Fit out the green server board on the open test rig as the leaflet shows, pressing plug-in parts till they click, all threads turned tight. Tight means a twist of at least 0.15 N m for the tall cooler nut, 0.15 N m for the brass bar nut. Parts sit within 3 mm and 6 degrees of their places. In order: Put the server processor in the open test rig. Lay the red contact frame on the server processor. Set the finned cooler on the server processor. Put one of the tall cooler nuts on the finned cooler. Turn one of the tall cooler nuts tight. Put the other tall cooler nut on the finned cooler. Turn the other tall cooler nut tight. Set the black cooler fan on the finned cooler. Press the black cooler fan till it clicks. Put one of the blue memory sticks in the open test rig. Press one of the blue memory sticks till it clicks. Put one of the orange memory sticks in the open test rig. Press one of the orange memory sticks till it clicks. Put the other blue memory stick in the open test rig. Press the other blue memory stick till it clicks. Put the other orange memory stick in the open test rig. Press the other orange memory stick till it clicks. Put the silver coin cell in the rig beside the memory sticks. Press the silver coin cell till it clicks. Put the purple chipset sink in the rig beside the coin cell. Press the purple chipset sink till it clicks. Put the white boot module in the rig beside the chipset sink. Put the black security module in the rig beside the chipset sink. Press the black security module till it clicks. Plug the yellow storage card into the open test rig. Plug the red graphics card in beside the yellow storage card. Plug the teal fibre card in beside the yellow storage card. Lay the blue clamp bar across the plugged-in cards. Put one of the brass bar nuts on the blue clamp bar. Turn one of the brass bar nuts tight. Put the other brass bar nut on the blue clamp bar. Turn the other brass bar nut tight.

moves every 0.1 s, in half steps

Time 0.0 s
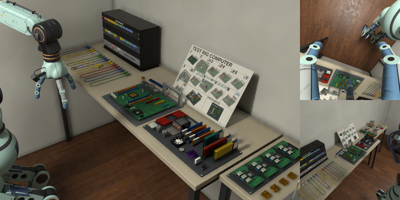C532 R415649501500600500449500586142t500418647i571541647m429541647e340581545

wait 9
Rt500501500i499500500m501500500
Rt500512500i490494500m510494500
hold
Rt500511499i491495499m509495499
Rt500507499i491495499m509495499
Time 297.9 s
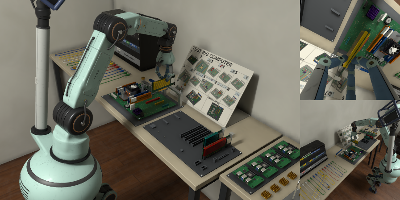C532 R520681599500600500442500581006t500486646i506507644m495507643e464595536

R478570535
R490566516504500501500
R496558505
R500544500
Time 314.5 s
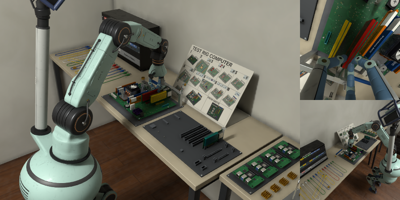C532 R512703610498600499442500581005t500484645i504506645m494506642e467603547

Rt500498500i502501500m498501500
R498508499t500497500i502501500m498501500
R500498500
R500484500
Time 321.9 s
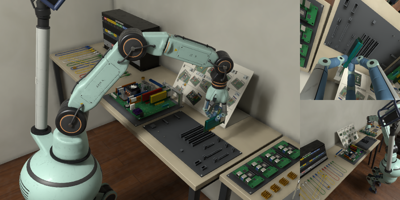C532 R570681518500600500442500581006t500486645i505507643m495507643e485601512

R460432567
R451462583
R446486591
R445496593
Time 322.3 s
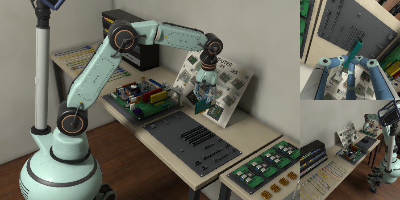C532 R560672535500600500442500581006t500486645i505507643m495507643e476595517

R444498597
R445500595502500501500
R443500595
R443500593
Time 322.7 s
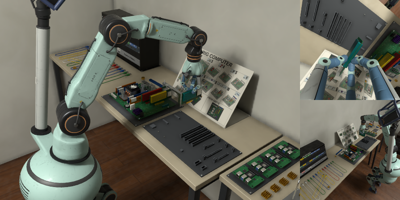C532 R547672556500600500442500581006t500486645i505507643m495507643e469592522

R445498593
R445500595
R445502593
R445506593
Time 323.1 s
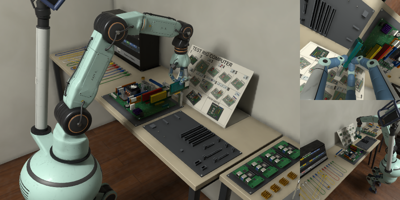C532 R535672576500600500442500581006t500486645i505507643m495507643e465592527

R446522590
R455544578
R466564558
R480578533
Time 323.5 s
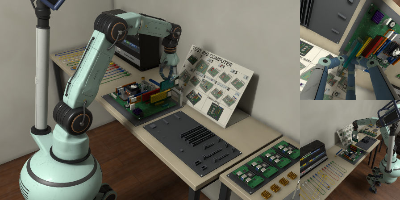C532 R526678591500600500442500581006t500486645i505507643m495507643e465595534

R491578514
R499566504502500501500
R500552500
R500536500
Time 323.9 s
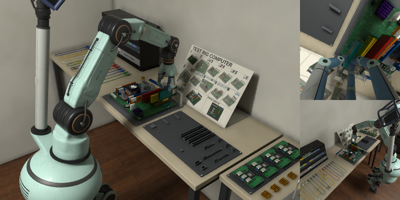C532 R524695594500600501442499581006t500486645i505507643m495507643e468598538

R500524500
hold
hold
hold
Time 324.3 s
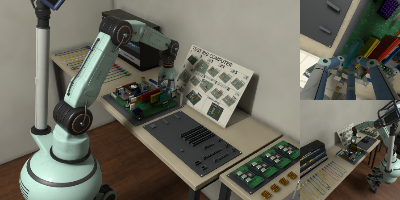C532 R524698594500600501442499581006t500486645i505507643m495507643e469599538

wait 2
R501502498
R501506498502502501500
R499510497
R499508497
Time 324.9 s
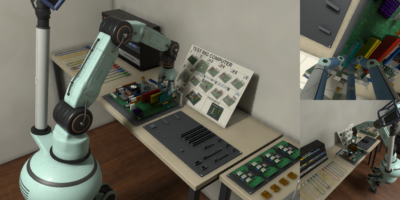C532 R524699594500600502443498582006t500486645i505507643m495507643e469599538

hold
R500502500
R500506500
R500508500
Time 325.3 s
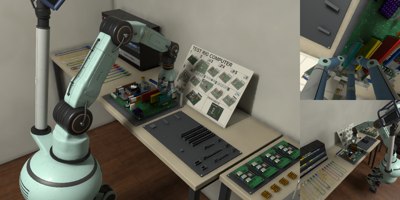C532 R524701594499600502443498582006t500486645i505507643m495507643e469599538

R500506500
R500504500
hold
hold
R501508503t500531478
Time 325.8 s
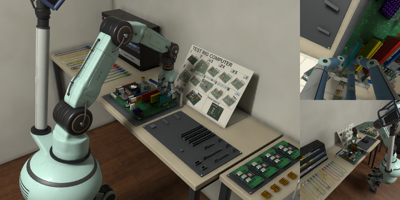C532 R524701594500600502443498582006t500486645i505507643m495507643e469599538

R501512503503502499500
R501514503
R501516503
R503520503
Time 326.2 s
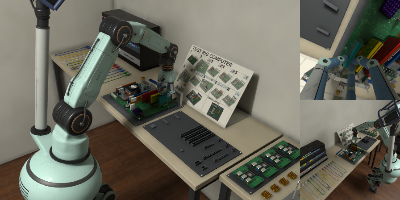C532 R524702594501600503443498582005t500486645i506508643m496508643e469599538

R503522503
R505524504
R505526504
hold
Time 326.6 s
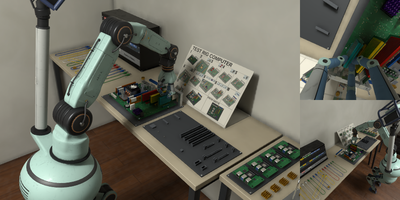C532 R524703594501600503444498582005t500487644i506508643m496508643e470599539

hold
R500514500t500517491i482487486m518487486
R500508500t500499500i499500500m501500500
R500508500t500498500i502501500m499501500
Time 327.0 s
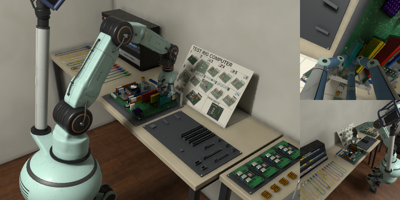C532 R524703594501600503443498582009t500485645i507509644m495509644e469599539

R500504500t500498500i502501500m498501500
R500488500
R500468500
R501448498501500498500
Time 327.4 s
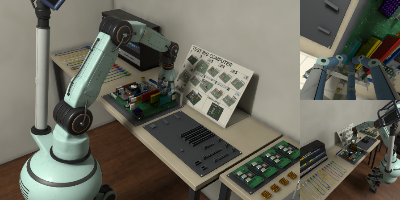C532 R524699594500600503443498582012t500483645i508510644m493510644e469598538

R501436498i502500500m497501500
R502424501t500499501i505501502m494501502
R504420501t500498501i507501502m492501502
R508424503t500498501i506500502m493500502
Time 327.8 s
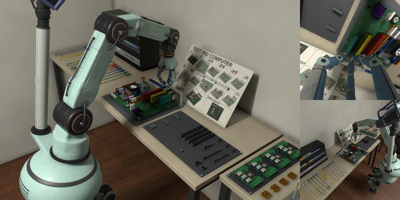C532 R525682594501600503443498582018t500482645i513510645m487510645e465595534

R513438504497500501500t500498501i505500501
R524464510495500503500i503500501m497500501
R530490512
R522502510
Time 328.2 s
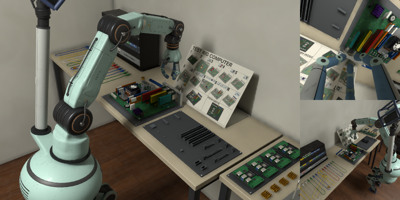C532 R530676596500600501443499582023t500481646i517510646m483510646e467597536

Rt500499500
hold
hold
hold
Rt500491503i508505503m492504503
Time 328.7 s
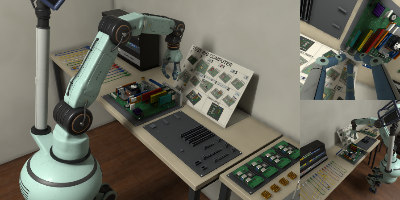C532 R530676596500600501443499582024t500480646i517510646m483510646e468597537

Rt500471506i525515506m474514506
Rt500454504i543524503m457524503
Rt500449497i545526497m455526497
Ri533518494m468519494
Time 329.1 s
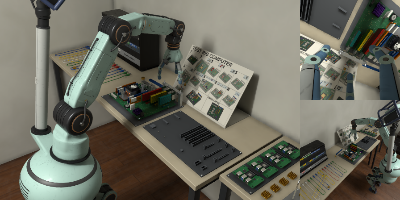C532 R530676596500600501443499582125t500429650i560535650m440535650e468597537

Rt500482495i517510495
hold
hold
hold
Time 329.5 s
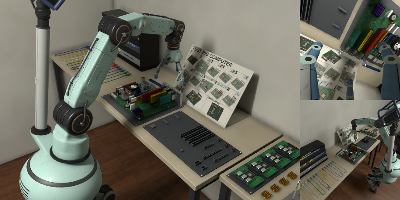C532 R530676596500600501443499582142t500418647i571541647m430541647e468597537

Rt500510500i492495500m508495500
Rt500513500i490494500m510494500
Rt500512500i490494500m510494500
Rt500508499i491495499m509495499
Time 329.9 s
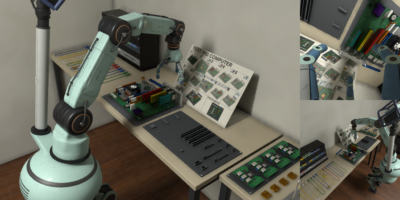C532 R530676596500600501443499582122t500431647i560535647m440535647e468597537

Rt500506500i491495500m510494500
Rt500505500i490495500m510494500
Rt500506500i490494500m511494500
Rt500507500i490494500m510494500
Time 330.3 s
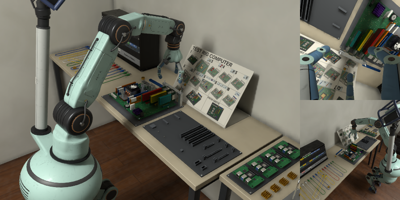C532 R530676596500600501443499582099t500438647i548528647m453527647e468597537

Rt500508500i490494500m510494500 B500503500
Rt500508500i490494498m510494497 B501508500
Rt500508500i490494494m510494493 B501513500
R499500502t500508500i490494490m510494489 B502518500
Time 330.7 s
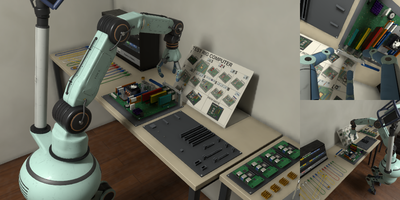C532 R528676599500600501443499582073t500448647i536520643m465520642e466597539

Rt500508500i489494488m511494489 B502522500
Rt500512494i490494491m509495492 B502526500
Rt500512490i496498495m503498496 B503529500
Rt500512488i497498499m502499499 B503531500
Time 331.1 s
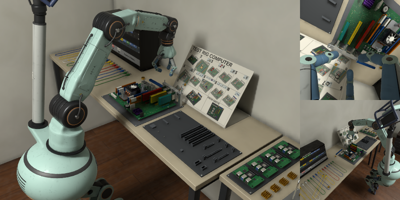C532 R522675609500600501443499582049t500463639i526515633m474515633e461597548

Rt500512492i499500500 B503534500
Rt500509499i493496497m507496497 B503536500
Rt500495505i499499500m501499500 B503537500
Rt500496501 B504538500
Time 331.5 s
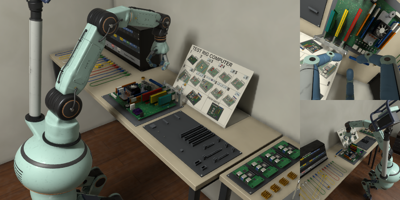C532 R515676621500600501443499582038t500470637i522513631m478513631e453597561

Rt500500496 B504538500
Rt500505495 B503537500
B503535500
Rt500503499 B503534500
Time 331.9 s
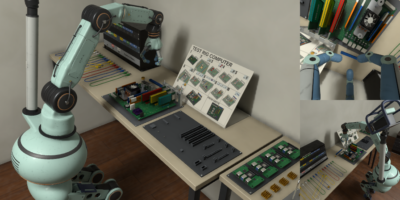C532 R506675636500600501443499582040t500471633i524513633m476514633e445597575

B503532501
B503529501
B503525500
B502522499
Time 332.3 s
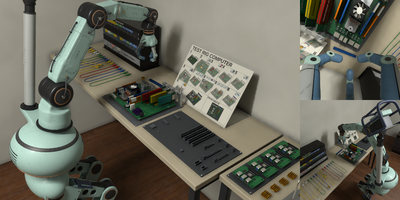C532 R500676647500600501443499582039t500472633i524513633m476514633e438597587

B501518500
B501513500
B501508500
hold
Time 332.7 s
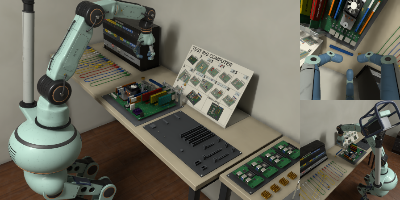C532 R497676651500600501443499582039t500472633i524513633m476514633e435597592

hold
hold
hold
hold
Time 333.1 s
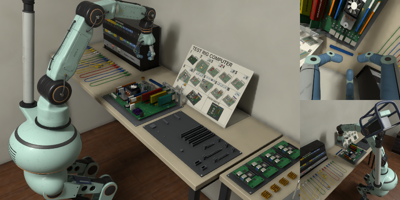C532 R497676651500600501443499582039t500472633i524513633m476514633e435597592

R509492503500516500500
R518484504500534500500
R525488506500550500500
R529496508500564500500
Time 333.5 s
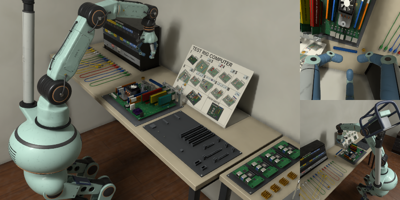C532 R501673652500600501469499595039t500472633i524513633m476514633e437599593

R531500508500570500500
R531502508500568500500
R531502508500570500500
R533504509500570500500
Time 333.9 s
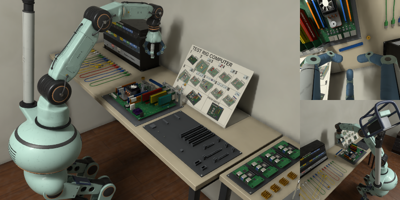C532 R508673654500600500522500598039t500472633i524513633m476514633e442604596

R530506510500570500500
R528512510500570500500
R525518506500570500500
R523528506500566500500
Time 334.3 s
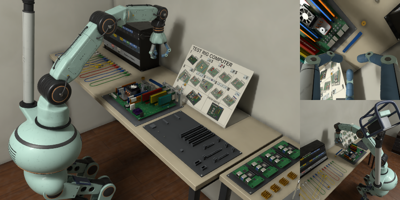C532 R513676656500600500562500578039t500472633i524513633m476514633e447611599

R521554505500544500500
R521580507501518498500
R513594505
R506596502
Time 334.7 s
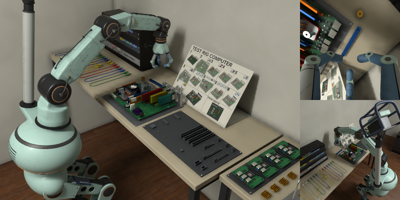C532 R517694657500600500577500564039t500472633i524513633m476514633e451616602

R500592500
R500582500
R500566500
R500554500
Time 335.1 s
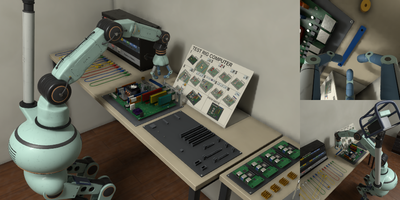C532 R518709657500600500577500564039t500472633i524513633m476514633e454621604

R500540500
R500530500
R500516500
hold
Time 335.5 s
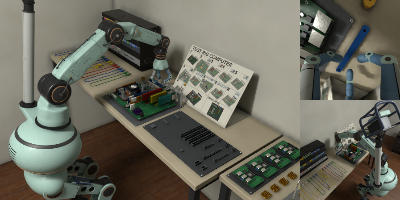C532 R518716657500600500577500564039t500472633i524513633m476514633e455623605

R498500499
hold
R500500500
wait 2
R497512503499502502500
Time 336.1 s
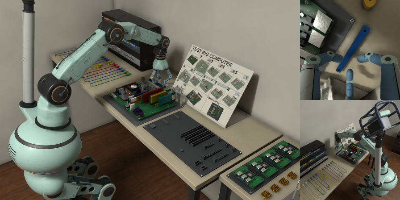C532 R518716657500600500577499564039t500472633i524513633m476514633e455623605

R496524507
R496528505
R499522502
R500514500
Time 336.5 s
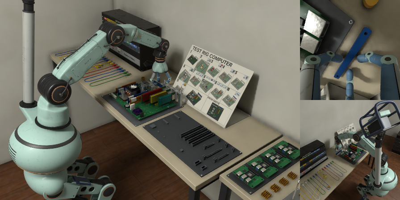C532 R517721658500600500577500564039t500472633i524513633m476514633e456626606

hold
hold
hold
R500502500
R500506500
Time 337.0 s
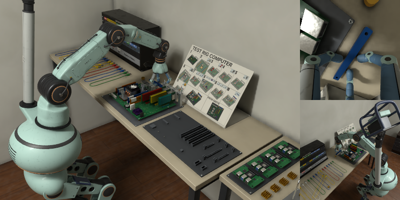C532 R517722658500600500577500564039t500472633i524513633m476514633e456626606

R500508500
R500510500
R500508500
R500500500
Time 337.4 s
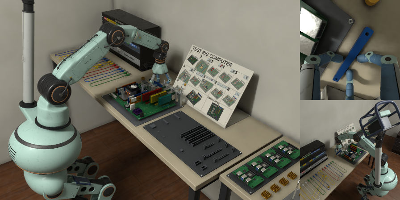C532 R517723658500600500577500564039t500473633i524513632m476513632e456626607

hold
Ri500501500
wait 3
Rt500505500i496497500m504498500
hold
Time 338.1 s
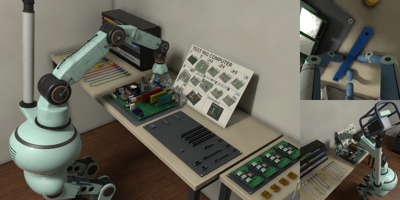C532 R517723658500600500577500564035t500475633i522513632m477513632e456626606

Rm504498500
Rt500503500i496498500m504498500
Rt500503500i496498500m504498500
Rt500503500i496498500m504498500
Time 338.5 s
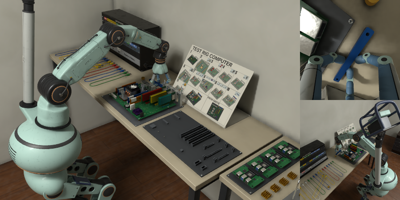C532 R517723658500600500577500564026t500479633i518510632m482511633e456626607

Rt500499500i496498500m504498500
R500500500i498499500m504497500
Ri501500500m504497500
Rm504497500
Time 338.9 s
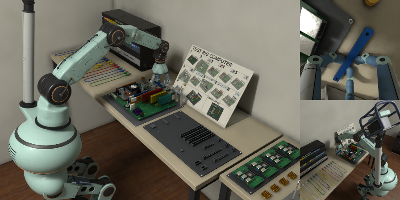C532 R517723658500600500577500564023t500477633i516510633m486509633e456626606

Rm505497500
Rt500503498i497498498m502499498
Rt500506497i493496496m503498496
Rm503497496
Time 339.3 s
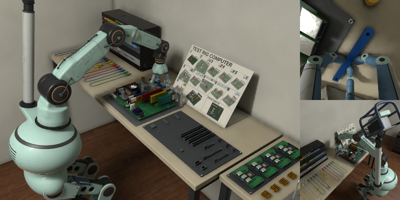C532 R517723658500600500577500564019t500479632i514509631m488508632e456626606

Ri495497498
Ri498497499
R501494498t500505498m502496498
R501482498
